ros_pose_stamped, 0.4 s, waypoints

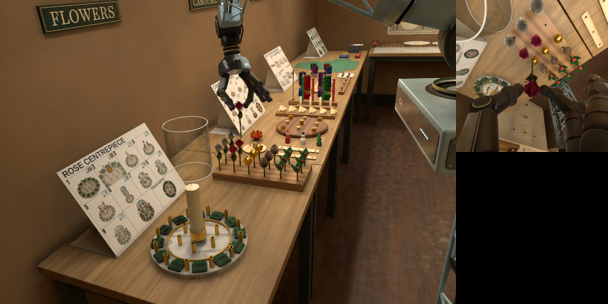R 641 -423 314, -13 22 -97, -86 -51 0, 30, tips 0 -29 175, 30 109 169, 0 25 178, -30 108 169. Camera 377 817 692, 23 -88 -41, -97 -22 -7
pose: {position: {x: 0.6412, y: -0.4229, z: 0.3140}, orientation: {x: -0.861, y: 0.493, z: 0.109, w: 0.063}}
gripper: {position: 0.0302}
thumb: {thumb_x: 0.0000, thumb_y: -0.0288, thumb_z: 0.1755}
index: {index_x: 0.0303, index_y: 0.1087, index_z: 0.1692}
middle: {middle_x: 0.0000, middle_y: 0.0248, middle_z: 0.1777}
ring: {ring_x: -0.0303, ring_y: 0.1078, ring_z: 0.1693}

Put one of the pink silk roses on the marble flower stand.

pose: {position: {x: 0.6432, y: -0.2745, z: 0.2876}, orientation: {x: -0.845, y: 0.518, z: 0.114, w: 0.067}}
gripper: {position: 0.0151}
thumb: {thumb_x: 0.0000, thumb_y: -0.0262, thumb_z: 0.1748}
index: {index_x: 0.0303, index_y: 0.1083, index_z: 0.1694}
middle: {middle_x: 0.0000, middle_y: 0.0203, middle_z: 0.1764}
ring: {ring_x: -0.0303, ring_y: 0.1079, ring_z: 0.1692}
